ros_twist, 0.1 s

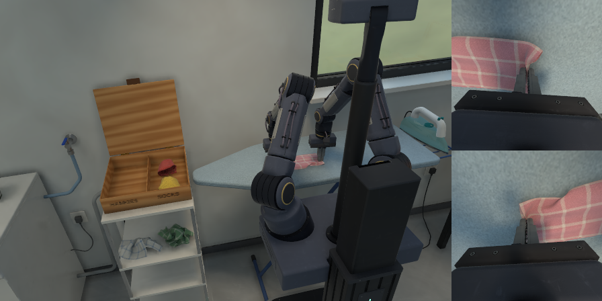R 445 -157 894, -1 0 -100, 20 98 0, 2. L 466 51 903, 0 0 -100, 5 100 0, 4. Base. Camera -699 456 1745, 84 -13 -53, -19 -98 -7

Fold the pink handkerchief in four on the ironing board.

right_twist: {linear: {x: -0.001, y: 0.000, z: 0.006}, angular: {x: 0.00, y: 0.00, z: 0.00}}
right_gripper: {position: 0.020}
left_twist: {linear: {x: 0.000, y: 0.000, z: 0.000}, angular: {x: 0.00, y: 0.00, z: 0.00}}
left_gripper: {position: 0.000}
cmd_vel: {linear: {x: 0.000, y: 0.000}, angular: {z: 0.00}}
